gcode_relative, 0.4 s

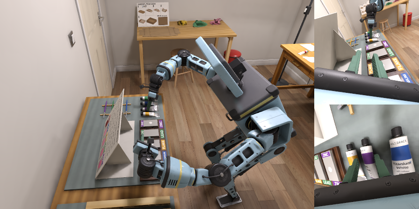R 587 -278 34, 37 35 -86, -13 -90 -42, 38. L 660 113 168, -13 -97 -20, -83 22 -51, 28. Base. Camera 736 839 972, -15 -77 -63, -98 20 -1

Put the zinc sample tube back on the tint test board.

T1 G91 G1 X-1.2 Y-9.9 Z9.6 A0.0 B0.0 C-0.5 S46.2
